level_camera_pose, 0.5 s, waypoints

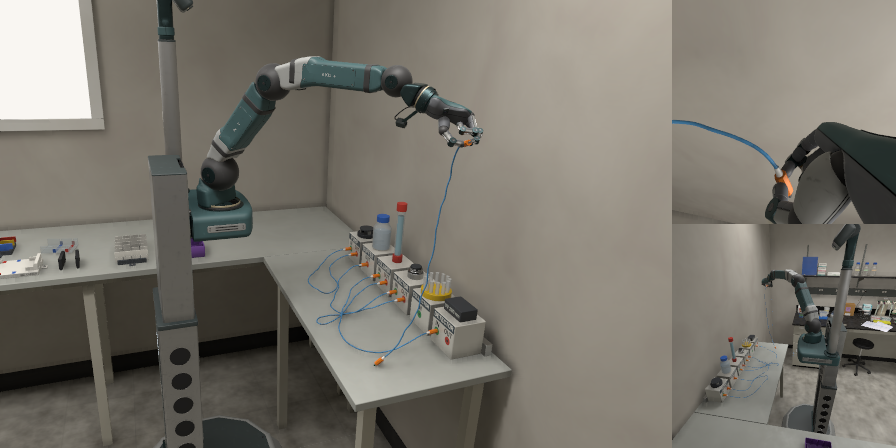R 316 226 1203, 28 66 -70, 96 -15 23, 2, tips 17 34 106, 19 57 108, 6 45 62. Camera 897, 1 34 94, 100 -4 0
R579557551528566430596485523002t500500500i500500500m500500500

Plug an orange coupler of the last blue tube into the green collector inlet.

R578553556530566431595484526000t501511495i503487491
